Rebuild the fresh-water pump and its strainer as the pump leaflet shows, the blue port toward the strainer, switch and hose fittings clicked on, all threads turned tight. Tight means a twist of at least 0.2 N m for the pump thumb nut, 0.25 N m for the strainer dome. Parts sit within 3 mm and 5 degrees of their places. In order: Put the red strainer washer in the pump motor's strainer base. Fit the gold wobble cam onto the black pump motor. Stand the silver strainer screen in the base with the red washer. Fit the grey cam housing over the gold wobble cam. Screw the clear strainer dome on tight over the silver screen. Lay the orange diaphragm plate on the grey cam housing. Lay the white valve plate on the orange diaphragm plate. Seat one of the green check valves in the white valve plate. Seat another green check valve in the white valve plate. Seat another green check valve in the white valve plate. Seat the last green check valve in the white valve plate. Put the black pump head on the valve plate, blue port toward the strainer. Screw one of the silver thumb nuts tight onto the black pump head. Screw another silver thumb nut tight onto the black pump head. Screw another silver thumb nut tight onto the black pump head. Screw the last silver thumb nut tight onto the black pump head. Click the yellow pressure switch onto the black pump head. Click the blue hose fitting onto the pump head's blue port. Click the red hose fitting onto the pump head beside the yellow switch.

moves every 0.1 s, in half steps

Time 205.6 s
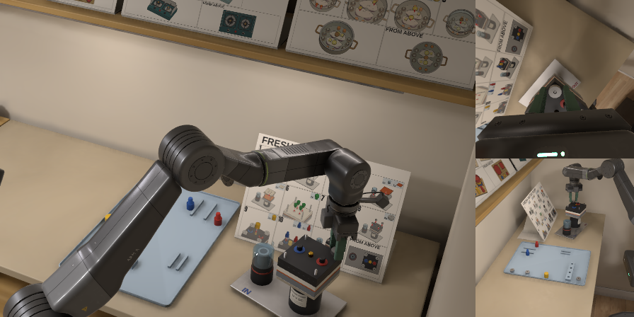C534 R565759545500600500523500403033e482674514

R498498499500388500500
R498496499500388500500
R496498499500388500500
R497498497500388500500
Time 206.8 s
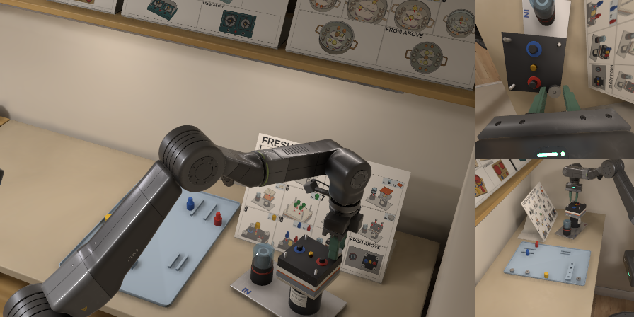C534 R566759544500600500540500592033e482674514

R496496499500396500467
R496496499500434500500
R499498498500474500500
hold
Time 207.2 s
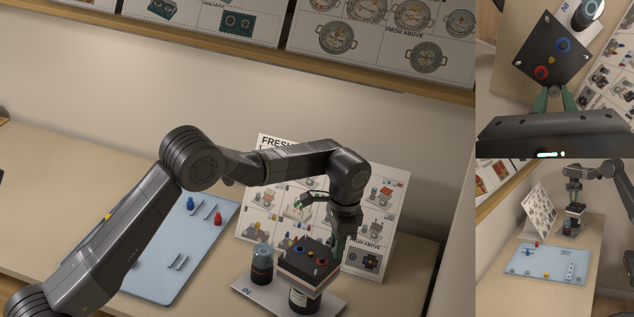C534 R566759544500600500490500599023e482674514

R498498499500498500500
hold
hold
hold
hold
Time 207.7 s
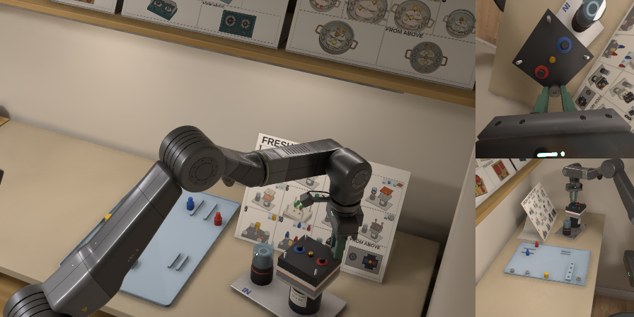C534 R566759544500600500489500599023e482674514

R496498499501544498500
R496498499501588498500
R496500499500604500500
R498500499500604500500
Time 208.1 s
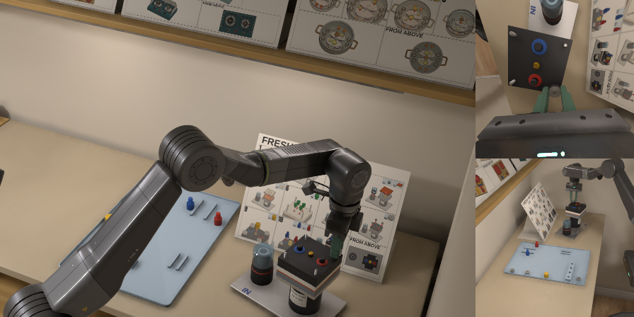C534 R566759544500600500548500588023e482674514

R498500499500604500500
R498500499500604500500
R498500499500604500500
R498500499500604500500
